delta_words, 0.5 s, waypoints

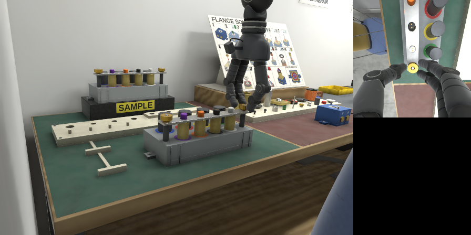R 192 147 673, 0 100 0, -44 0 90, 26, tips 0 -25 177, 15 24 178, -15 23 178. Base. Camera 268, 1 28 96, 100 -4 0

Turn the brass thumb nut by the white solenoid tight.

R right 0 tipaway 0 close 11t500506500i500494500m500495500 B500500500
